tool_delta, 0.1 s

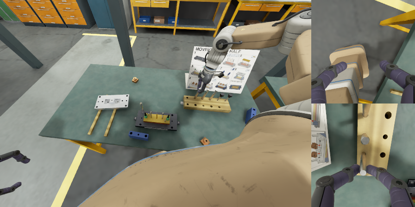R 278 508 449, 0 100 0, -11 0 -99, 8, tips 0 -12 145, 0 12 146. L -492 461 5, 0 100 0, -25 0 97, 58, tips 0 38 145, 0 -37 146. Base. Head -24 56. Camera 632, 0 83 56, 100 0 0

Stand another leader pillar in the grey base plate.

R500501491500500500492t500511495i500483492 L500500500t500500500i500500500
